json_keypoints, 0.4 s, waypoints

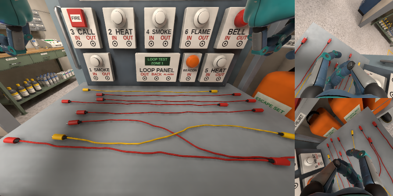R 371 -250 223, 13 -62 -77, -14 76 -64, 0, tips 0 24 80, 17 0 123, 0 -5 96, -17 0 123. L 371 281 223, 13 61 -78, 15 77 62, 0, tips 0 -23 79, 17 0 124, 0 5 96, -17 0 124. Base. Head 0 32. Camera 166 0 245, 85 0 -53, 0 -100 0
{"right": {"points": [355.5, -175.5, 315.4, 372.1, -257.8, 229.0, 369.2, -242.6, 216.3], "thumb": [0.0, 23.6, 79.6], "index": [16.7, 0.0, 123.3], "middle": [0.0, -5.3, 96.0], "ring": [-16.7, 0.0, 123.3]}, "left": {"points": [355.3, 207.4, 316.7, 372.1, 288.5, 229.3, 369.1, 273.1, 216.8], "thumb": [0.0, -23.4, 79.5], "index": [17.0, 0.0, 123.5], "middle": [0.0, 5.3, 96.1], "ring": [-16.7, 0.0, 123.6]}, "base": [0.0, 0.0, 0.000], "head": [0.000, 0.556]}

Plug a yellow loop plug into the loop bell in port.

{"right": {"points": [361.5, -176.4, 309.8, 378.8, -258.8, 223.8, 376.3, -243.6, 211.0], "thumb": [0.0, 22.7, 83.9], "index": [16.6, 0.0, 123.3], "middle": [0.0, -11.3, 86.6], "ring": [-16.6, 0.0, 123.3]}, "left": {"points": [362.4, 207.3, 311.2, 379.9, 288.5, 224.0, 377.2, 273.2, 211.5], "thumb": [0.0, -22.9, 84.0], "index": [16.8, 0.0, 123.4], "middle": [0.0, 11.0, 86.1], "ring": [-16.6, 0.0, 123.6]}, "base": [-0.2, 0.0, 0.000]}
